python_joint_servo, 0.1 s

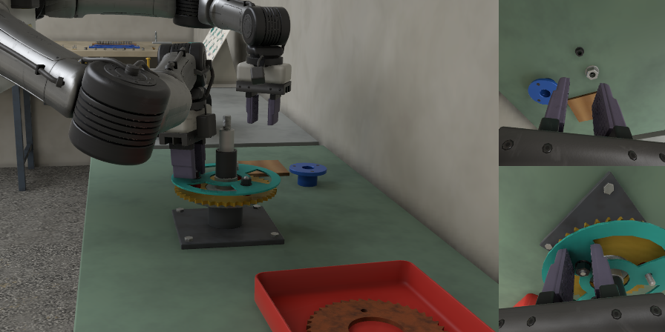R joints 67 41 -82 127 68 -96 111, 396 -140 108, 6 -3 -100, 45 89 0, 23. L joints 87 21 -93 92 87 -86 -41, 534 45 162, 0 0 -100, -93 38 0, 30. Torso joints 372. Base. Camera 419 -1238 418, 7 96 -27, 100 -6 3
right.servo_j([1.167, 0.711, -1.427, 2.212, 1.187, -1.676, 1.931])
right.gripper.move(0.023)
left.servo_j([1.519, 0.373, -1.624, 1.611, 1.519, -1.502, -0.718])
left.gripper.move(0.030)
torso.move(0.372)
base.move(0.000, 0.000, 0.000)

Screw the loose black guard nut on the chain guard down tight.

right.servo_j([1.213, 0.752, -1.482, 2.232, 1.198, -1.597, 1.451])
